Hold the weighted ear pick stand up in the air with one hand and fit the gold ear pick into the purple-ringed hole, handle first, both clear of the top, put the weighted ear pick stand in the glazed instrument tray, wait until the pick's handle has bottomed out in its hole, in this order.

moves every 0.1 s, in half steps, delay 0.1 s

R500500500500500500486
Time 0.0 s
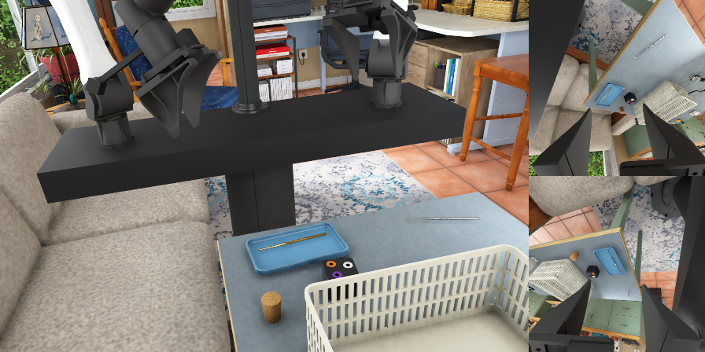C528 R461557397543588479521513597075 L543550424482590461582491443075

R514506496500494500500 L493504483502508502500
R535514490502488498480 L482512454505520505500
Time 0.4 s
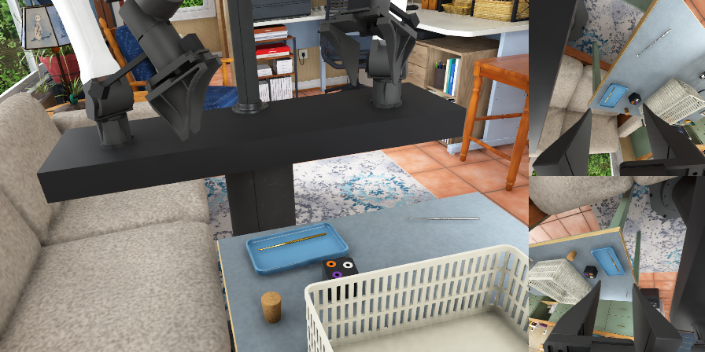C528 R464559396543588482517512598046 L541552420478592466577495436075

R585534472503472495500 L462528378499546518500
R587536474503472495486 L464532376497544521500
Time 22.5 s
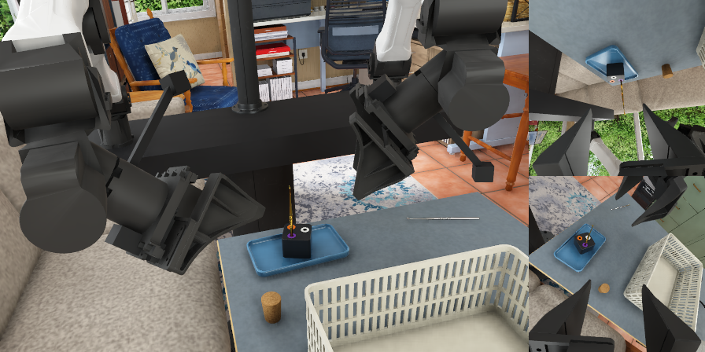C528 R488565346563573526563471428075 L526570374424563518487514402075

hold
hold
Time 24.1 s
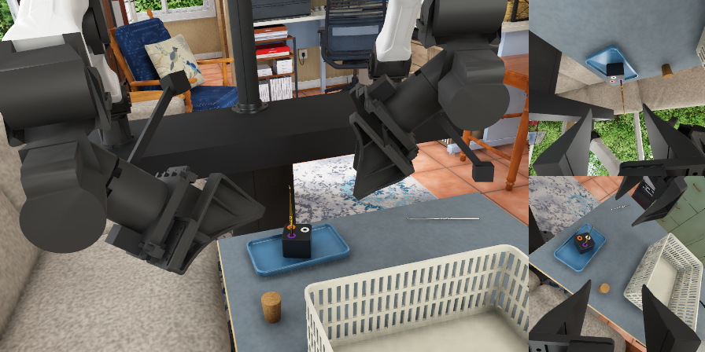C528 R488564346563573526563471428075 L526570374424563518487513402075

hold
hold
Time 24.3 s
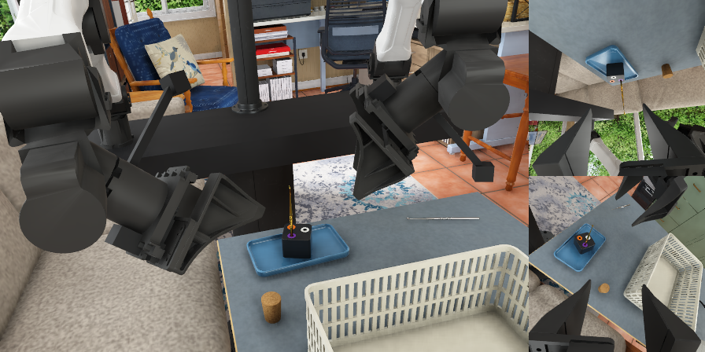C528 R488564346563573526563471428075 L526570374424563518487513402075

hold
hold
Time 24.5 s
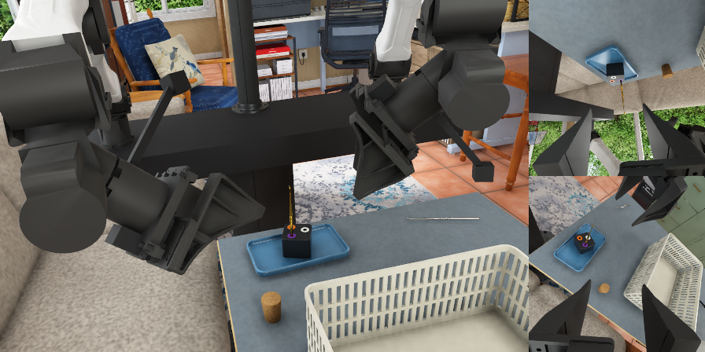C528 R488564346563573526563471428075 L526570374424563518487513402075

hold
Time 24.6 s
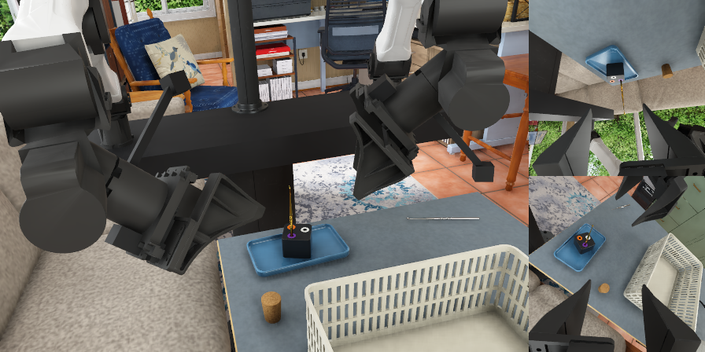C528 R488564346563573526563471428075 L526570374424563518487513402075

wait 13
L505478493
done
